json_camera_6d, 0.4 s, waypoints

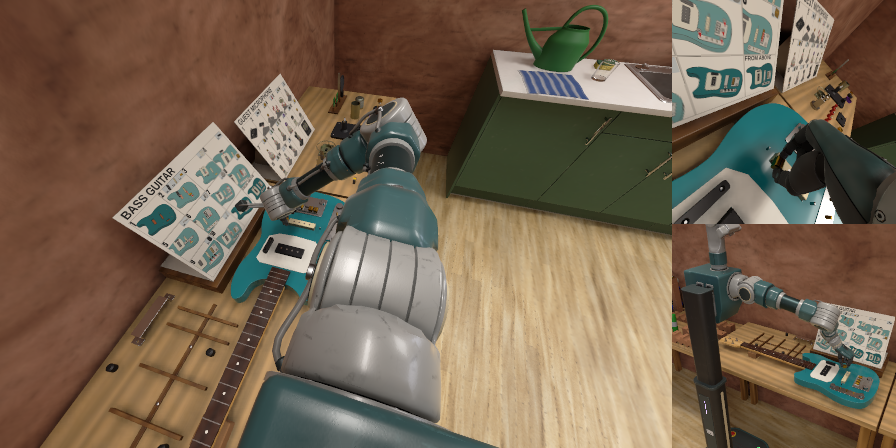R -167 -16 845, 0 61 79, -5 -79 61, 4, tips 15 34 124, 15 61 125, 7 45 63, -10 42 56, -22 42 51. Base. Head -74 53. Camera 770, 0 -60 -80
{"arm": {"position": [-0.167, -0.016, 0.845], "rotation": [-0.999, 0.039, -0.035, -0.052, -0.792, 0.609], "gripper": 0.004, "thumb": [0.015, 0.034, 0.124], "index": [0.015, 0.061, 0.125], "middle": [0.007, 0.045, 0.063], "ring": [-0.010, 0.042, 0.056], "little": [-0.022, 0.042, 0.051]}, "base": [0.000, 0.000, 0.000], "head": [-1.299, 0.921]}

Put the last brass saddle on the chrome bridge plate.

{"arm": {"position": [-0.116, -0.073, 0.894], "rotation": [-0.994, -0.086, 0.065, 0.108, -0.790, 0.604], "gripper": 0.000, "thumb": [0.017, 0.050, 0.119], "index": [0.018, 0.044, 0.119], "middle": [0.007, 0.045, 0.063], "ring": [-0.010, 0.042, 0.056], "little": [-0.022, 0.042, 0.051]}, "base": [0.000, 0.000, 0.000], "head": [-1.299, 0.921]}
